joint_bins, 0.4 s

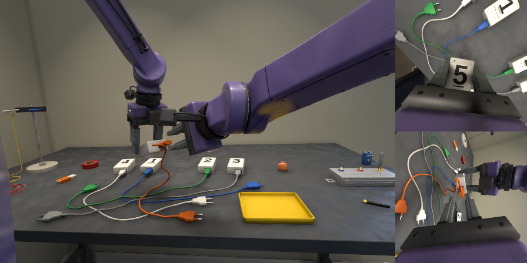R joints 96 2 67 92 115 -2 -106, 416 269 183, 5 93 -37, 7 37 93, 23. L joints 156 20 -12 119 -32 -44 -67, 415 410 144, -2 21 -98, 100 -8 -4, 54. Torso joints 755. Camera 136 -117 287, 66 73 -18, 74 -67 -4

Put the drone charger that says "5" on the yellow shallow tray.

136 142 125 145 130 124 129 64 134 175 151 128 78 87 180 121 128
